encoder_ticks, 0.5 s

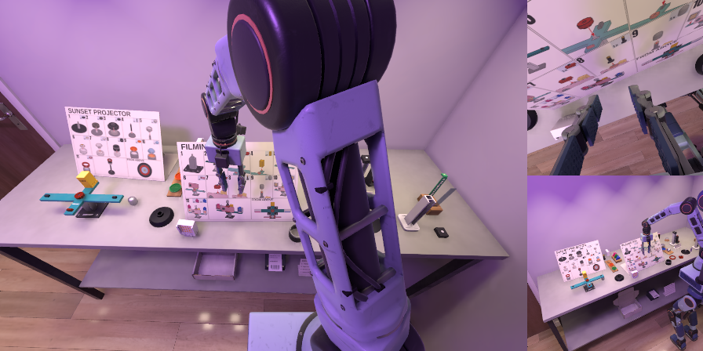R joints -39 24 -12 103 5 53 35, 449 235 187, 1 0 -100, -17 -99 0, 43. Torso joints 407. Base. Head 0 46. Camera 0 135 695, 70 0 -72, 0 -100 0
1607,2323,1917,3217,2108,2653,2444,43,407,0,0,2048,2048,2569

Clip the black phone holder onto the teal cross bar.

1606,2323,1917,3217,2108,2653,2445,43,407,-1,-52,2048,2048,2568
